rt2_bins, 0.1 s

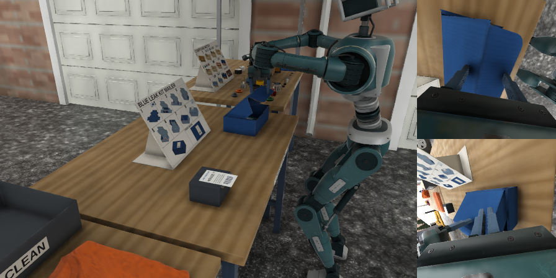R 557 -121 202, 14 66 -74, 12 -75 -65, 7. L 458 -9 188, -5 -1 -100, -100 -3 5, 75. Base. Camera -18 1556 666, 40 -82 -42, -90 -44 -1

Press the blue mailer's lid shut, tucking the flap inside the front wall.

0 138 129 110 127 134 130 255 128 128 128 128 128 128 81 128 128 128
